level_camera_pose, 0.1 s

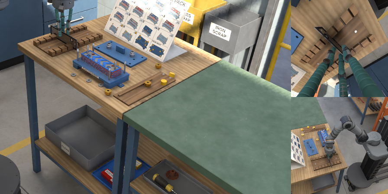R -309 891 1788, 0 100 1, -68 0 -73, 27. Base. Camera 1812, 6 57 82, 100 -10 0
R423723697500600501432500427027 B500500500

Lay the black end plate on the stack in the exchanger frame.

R423723697500600501432500427000
